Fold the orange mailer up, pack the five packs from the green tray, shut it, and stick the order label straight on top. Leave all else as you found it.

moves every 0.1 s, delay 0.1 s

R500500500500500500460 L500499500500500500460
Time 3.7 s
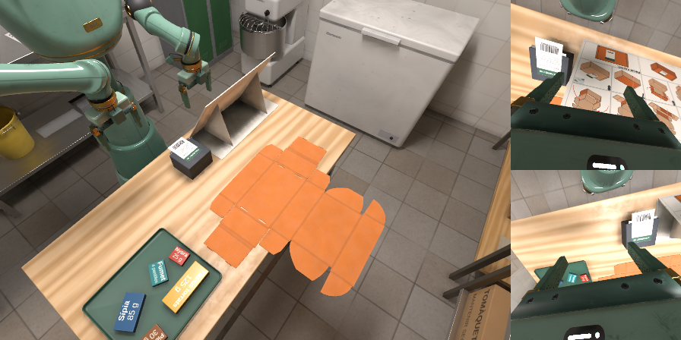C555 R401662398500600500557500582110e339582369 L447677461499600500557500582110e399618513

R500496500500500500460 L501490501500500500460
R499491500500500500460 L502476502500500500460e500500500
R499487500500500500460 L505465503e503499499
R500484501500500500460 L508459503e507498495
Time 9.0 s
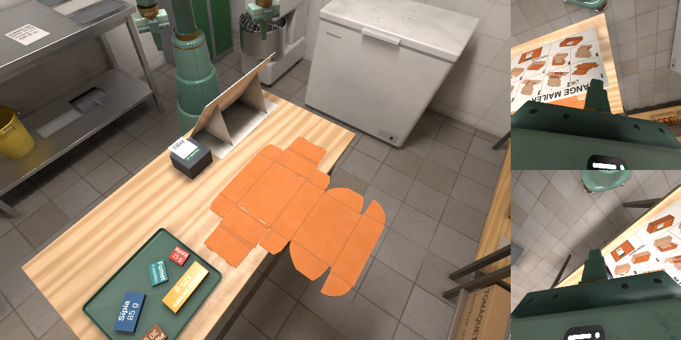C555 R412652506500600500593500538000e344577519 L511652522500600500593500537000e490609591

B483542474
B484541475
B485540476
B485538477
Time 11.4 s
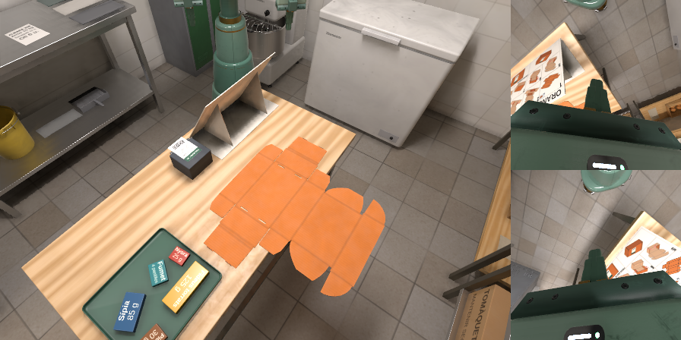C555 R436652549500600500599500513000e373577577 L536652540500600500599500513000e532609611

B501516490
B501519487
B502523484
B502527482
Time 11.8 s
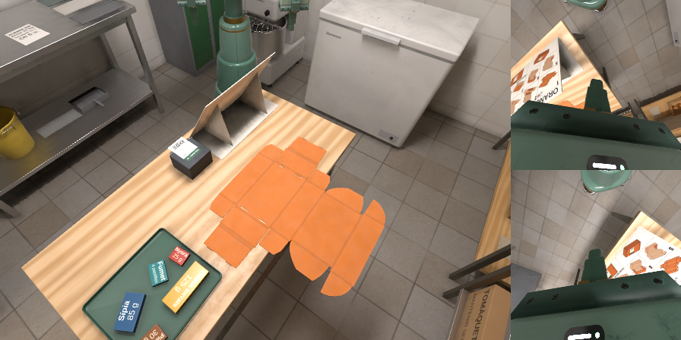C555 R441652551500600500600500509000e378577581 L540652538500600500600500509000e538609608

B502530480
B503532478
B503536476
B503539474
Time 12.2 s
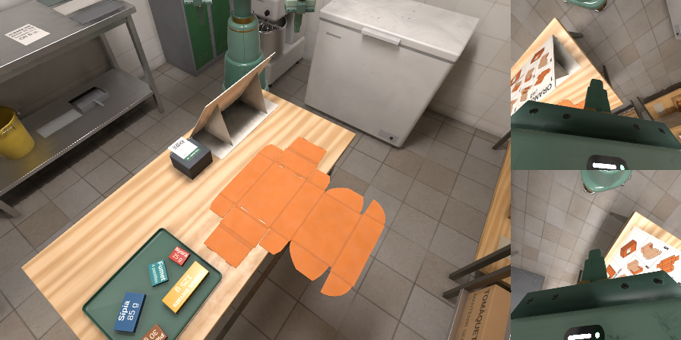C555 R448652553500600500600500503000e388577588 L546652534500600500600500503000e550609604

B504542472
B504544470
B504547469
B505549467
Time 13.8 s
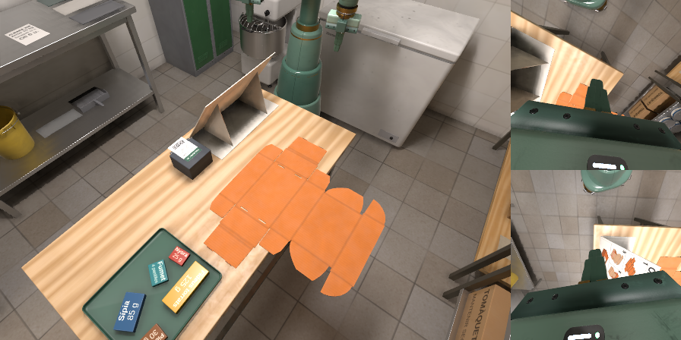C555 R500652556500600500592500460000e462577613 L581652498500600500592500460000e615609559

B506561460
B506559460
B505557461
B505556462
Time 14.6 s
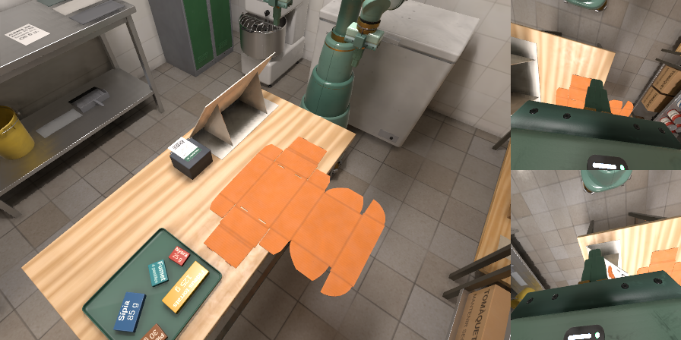C555 R528652548500600500580500440000e503577613 L593652473500600500580500440000e639609525

B504548468
B504545469
B504543471
B504540473
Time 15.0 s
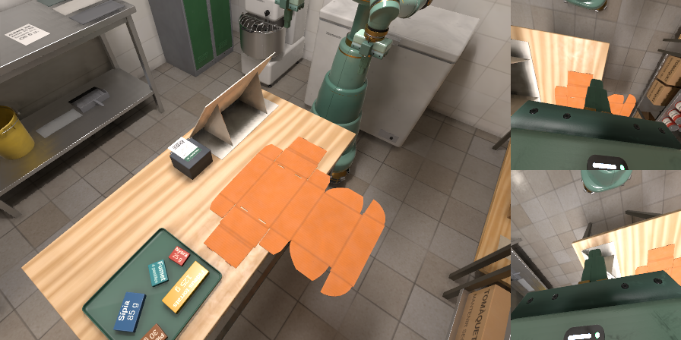C555 R538652544500600500574500433000e519577610 L596652462500600500574500433000e647609510

B503537475
B503534477
B502531480
B502527482
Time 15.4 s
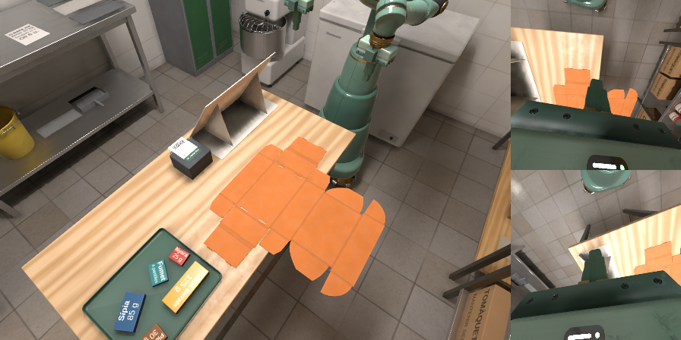C555 R546652539500600500569500428000e532577607 L597652453500600500569500427000e652609498

B502524484
B502521486
B501517488
B501513491
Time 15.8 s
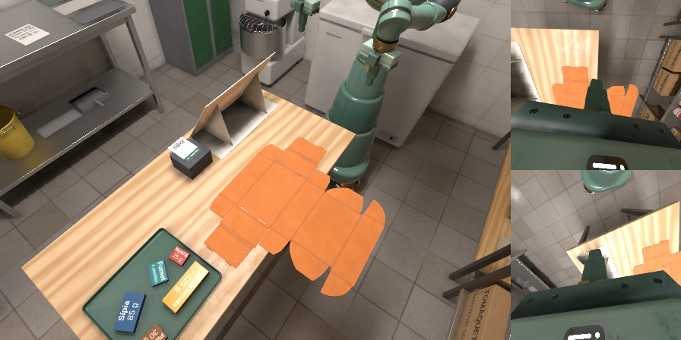C555 R551652536500600500565500424000e539577605 L598652448500600500565500424000e654609490

B501510494
B500506496
hold
B500502499
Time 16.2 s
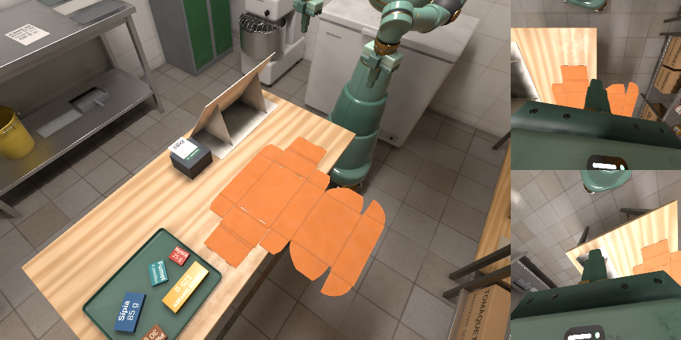C555 R552652535500600500564500423000e541577604 L598652446500600500564500423000e655609488

B501505497
B501509494
B501513492
B501516490
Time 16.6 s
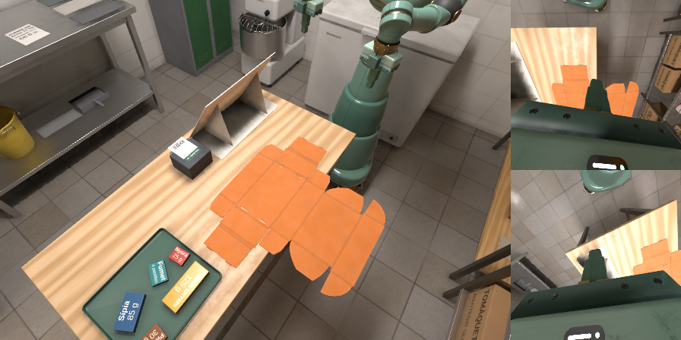C555 R554652533500600500563500422000e544577603 L598652444500600500563500422000e656609485

B501519487
B502523484
B502527482
B502530481
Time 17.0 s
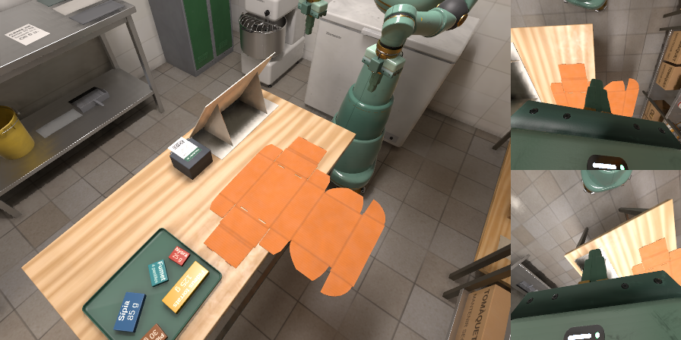C555 R558652531500600500560500420000e552577600 L598652440500600500560500420000e658609477

B503533479
B503536477
B503539474
B504542472
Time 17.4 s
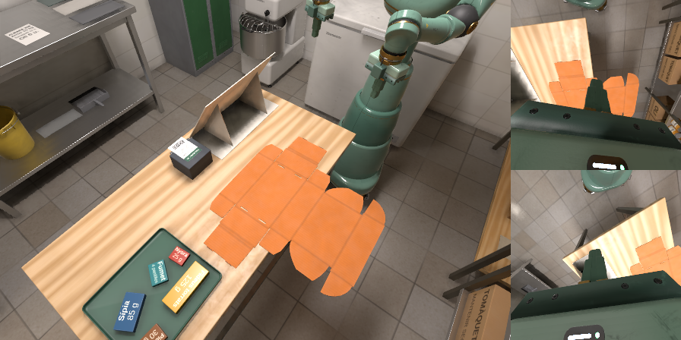C555 R564652525500600500554500416000e563577594 L599652431500600500554500416000e661609464

B504545471
B504547470
B504549468
B505552466
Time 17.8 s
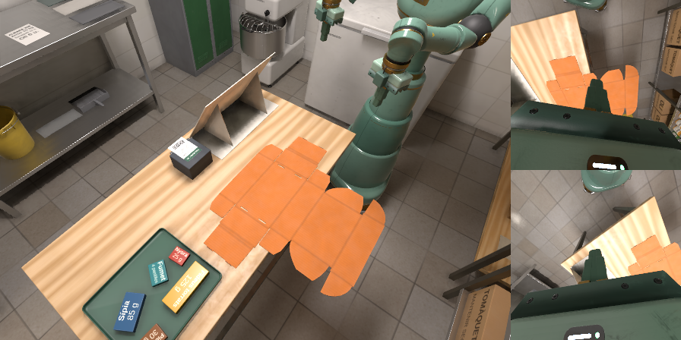C555 R572652516500600500547500411000e578577585 L598652420500600500546500411000e663609447

B505554465
B505554465
B505556464
B506558462
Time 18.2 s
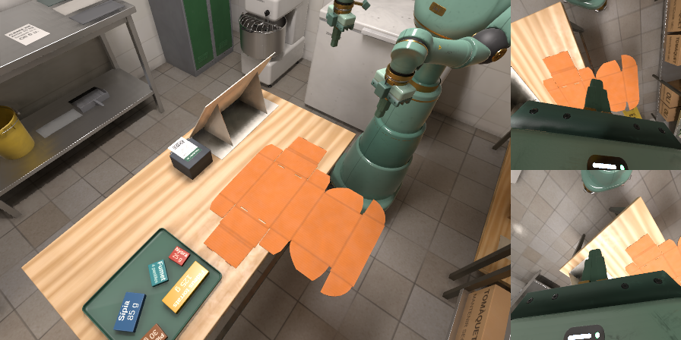C555 R581652505500600500537500407000e594577573 L596652407500600500536500407000e663609426

B506559461
B506559462
B506560461
B506560461
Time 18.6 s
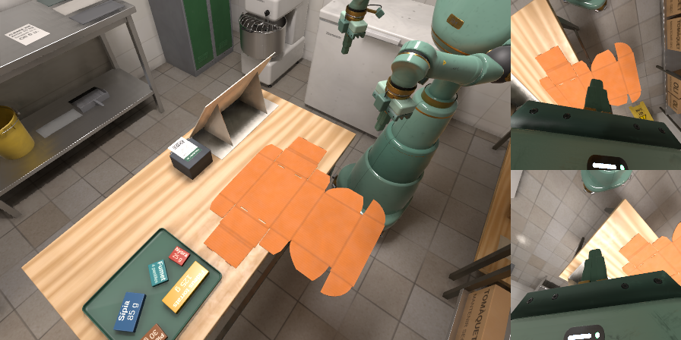C555 R588652492500600500526500403000e610577558 L592652393500600500525500403000e661609404

B506560461
B506560461
B505560461
B505560460
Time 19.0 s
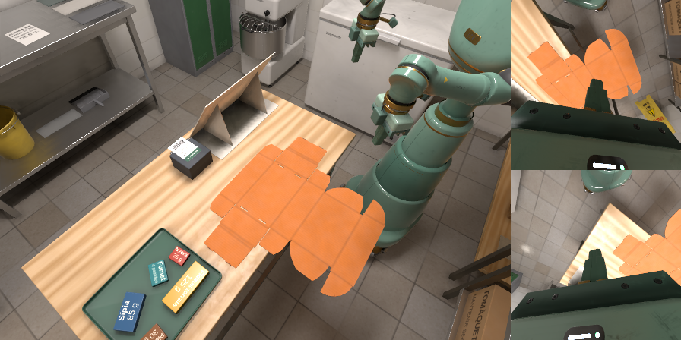C555 R595652479500600500514500401000e624577541 L587652379500600500514500401000e657609382

B506559462
B506559462
B506557463
B505555464
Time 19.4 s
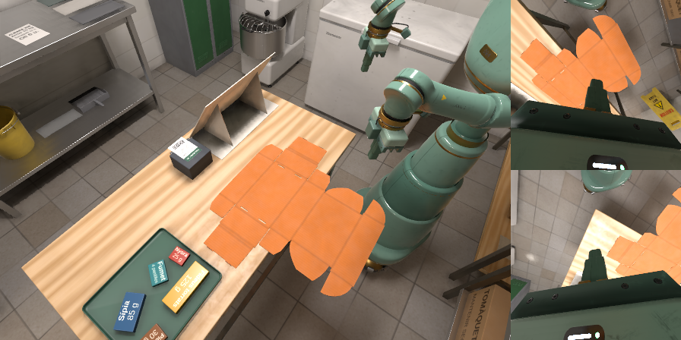C555 R600652464500600500502500400000e635577523 L580652366500600500502500400000e650609361

B505553465
B505552466
B504550468
B504547469
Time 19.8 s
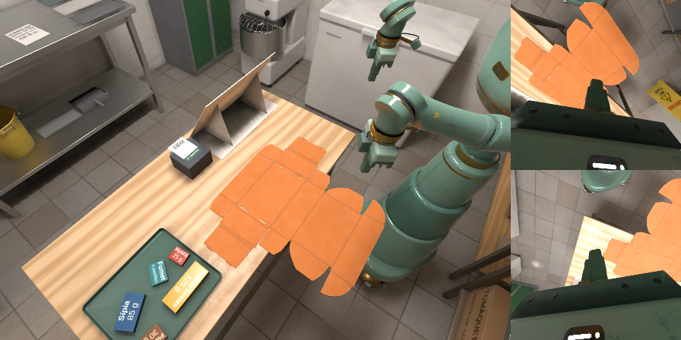C555 R602652451500600500492500400000e644577506 L572652356500600500491500400000e641609344

B504545471
B504543473
B504539474
B503537476
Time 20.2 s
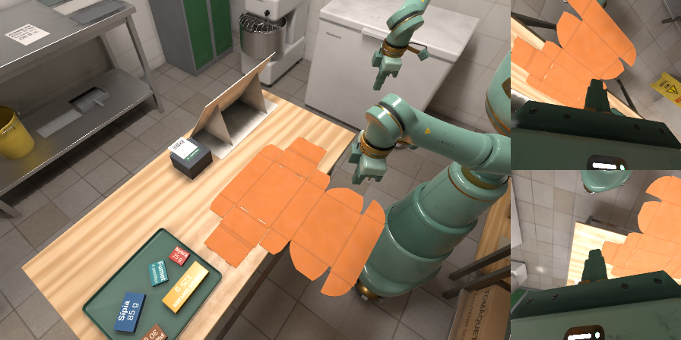C555 R603652440500600500483500401000e649577492 L565652348500600500483500402000e633609330

B503534478
B503530480
B502527482
B501524484
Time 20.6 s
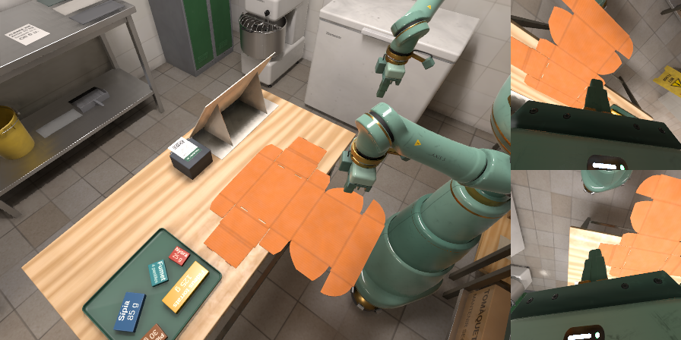C555 R603652432500600500477500403000e653577481 L559652342500600500476500403000e627609321

B501521486
B501517489
B501514492
B501510494
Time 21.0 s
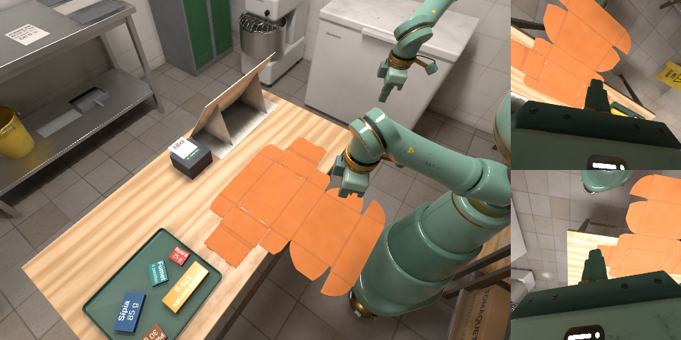C555 R603652427500600500473500404000e654577475 L556652339500600500472500404000e623609315

B501506496
hold
hold
hold
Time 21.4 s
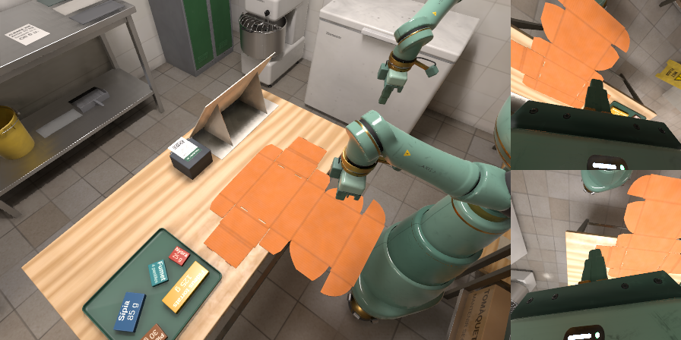C555 R603652425500600500472500404000e655577473 L555652338500600500472500404000e622609314

hold
hold
hold
R501500499
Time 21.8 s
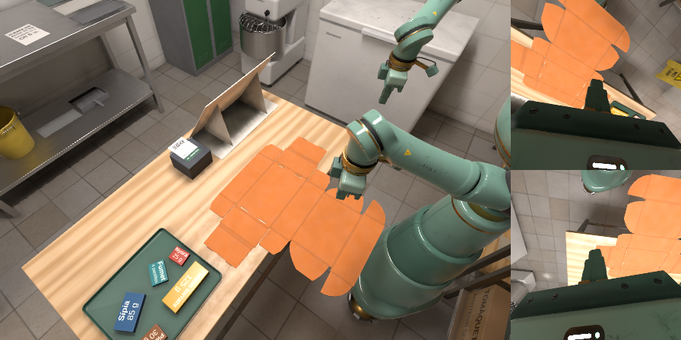C555 R603652425500600500472500404000e655577473 L555652338500600500472500404000e622609314

R501500497498502500500
R501500492496504499500e500500500
R501500488494506499500e499499500
R502500484491508499500e500499500
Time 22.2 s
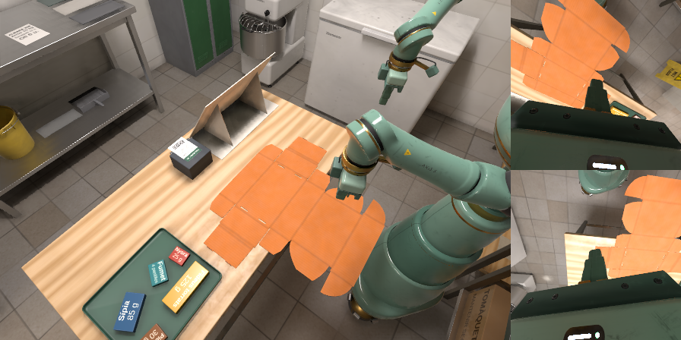C555 R603652423500600496468497405000e654577473 L555652338500600500472500404000e622609314

R502499480489510498500e501500501
R502498477487513497500e500500500
R501496473485516496500e500500500
R499493470483518496500e500500500
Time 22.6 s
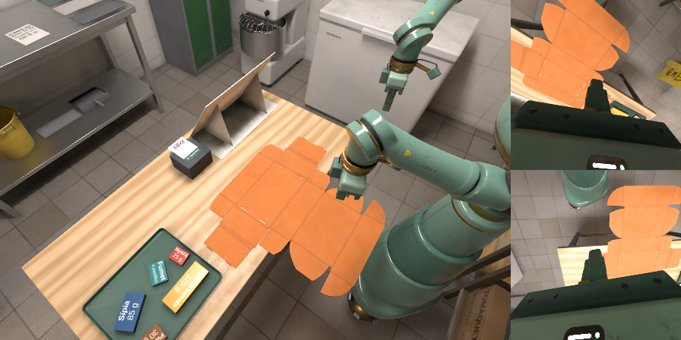C555 R604652414502598479452482414000e654577473 L555652338500600500472500404000e622609314

R498491467481521494500e501501500
R497487465480524492500e500500500
R494483464478527490500e500500500
R490479465476530487500e501501500
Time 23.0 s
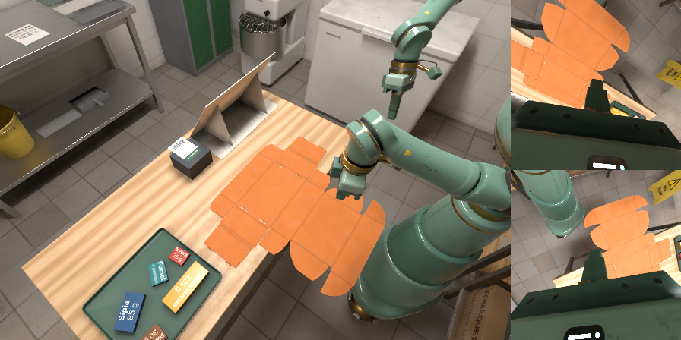C555 R603647399500588452425468442000e654577473 L555652338500600500472500404000e622609314

R485476467474533485500e501501500
R480473470473535483500e501501500
R475471476473537480500e501501500
R469470482471540477500e501501500
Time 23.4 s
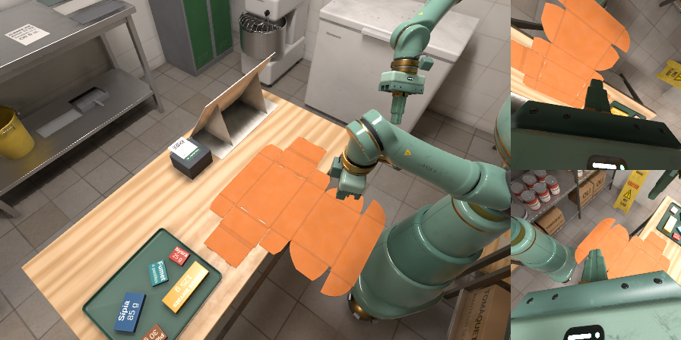C555 R596637386487566426402478498000e654577473 L555652338500600500472500404000e622609314

R464471490470541475500e501502500
R460474500469542472500e501502500
R458479510469543470500e502502500
R457485520468545469500e502502500
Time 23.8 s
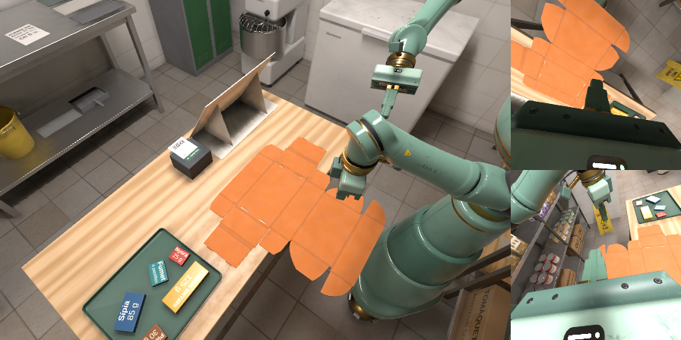C555 R579625383459541419421529554000e654577473 L555652338500600500472500404000e622609314

R458492529467546469500
R461499537468545469500
R465502543469544470500
R471505547470543472500
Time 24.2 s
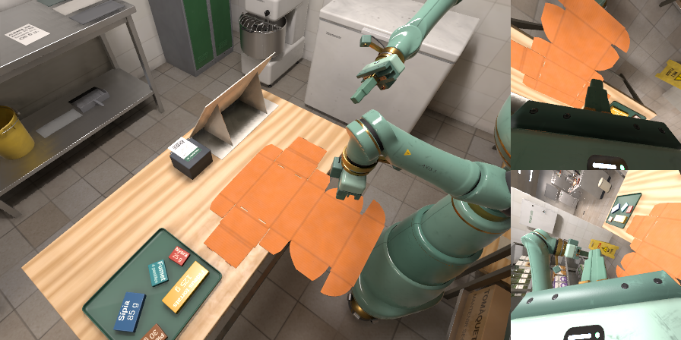C555 R562622396427534440489581558000e653576473 L555652338500600500472500404000e622609314

R478509549471543473500
R487514549472542474500e498495502
R496519548474542474500e497493502
R505523545476542474500e497493501
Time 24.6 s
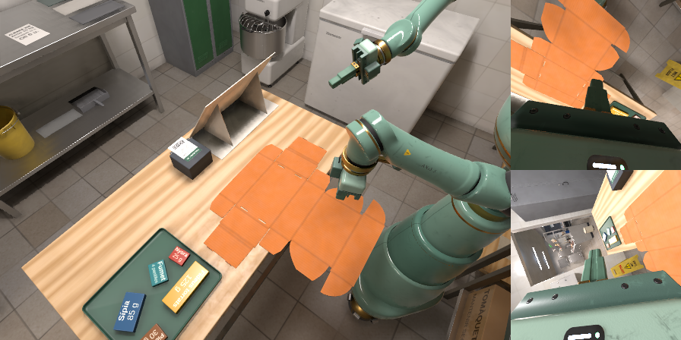C555 R553627417416547474548588506000e653574474 L555652338500600500472500404000e622609314

R512523540478540475500e497493501
R519523535480538477500e497494501
R525523530483537477500e497494501
R528521525484536478500e495495499
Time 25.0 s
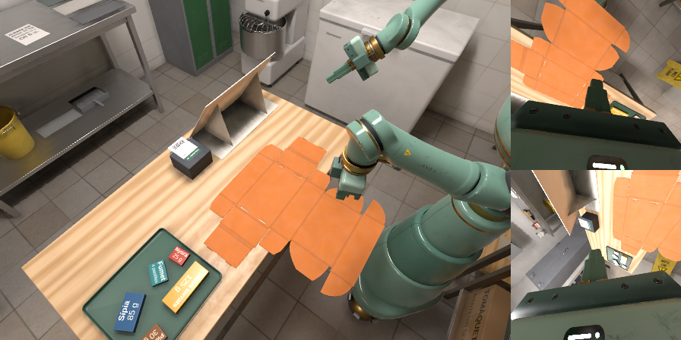C555 R561638435434575503560555442000e652571474 L555652338500600500472500404000e622609314

R528520520485536479500e495497498
R526519516485535481500e495500496
R524517511486534483500e495502495
R523515507487532484500e494501495
